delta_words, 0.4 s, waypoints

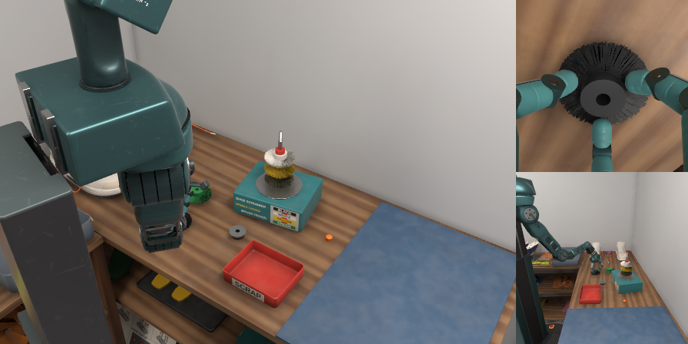R -236 1026 1162, 0 100 0, -60 0 -80, 47, tips 0 -32 153, 27 16 152, -29 16 152. Base. Camera 1839, 0 60 80, 100 0 0

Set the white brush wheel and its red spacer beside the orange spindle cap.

R right 55 up 134 away 15 cw 9 open 6t500496499i504502500m498501500 B500500500
